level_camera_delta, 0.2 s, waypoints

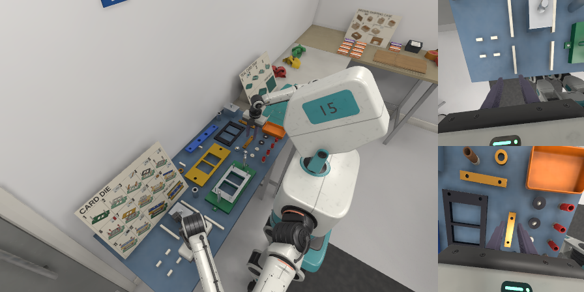R 212 979 945, 0 100 0, 83 0 -56, 35. L -64 895 252, 0 100 0, 52 0 86, 44. Base. Camera 1896, 1 75 66, 100 -2 0

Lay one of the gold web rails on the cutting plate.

R500519500 L500500500 B500500500
